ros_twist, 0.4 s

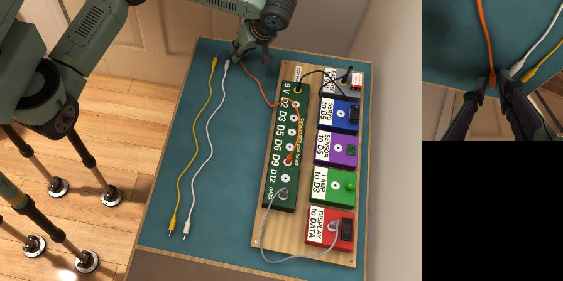R 619 348 884, -35 22 -91, -82 -55 17, 21. Base. Camera 712 -429 1786, -11 47 -88, 98 21 -1

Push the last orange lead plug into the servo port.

twist: {linear: {x: -0.003, y: -0.003, z: -0.017}, angular: {x: 0.00, y: 0.00, z: 0.00}}
gripper: {position: 0.021}
cmd_vel: {linear: {x: 0.000, y: 0.000}, angular: {z: 0.000}}
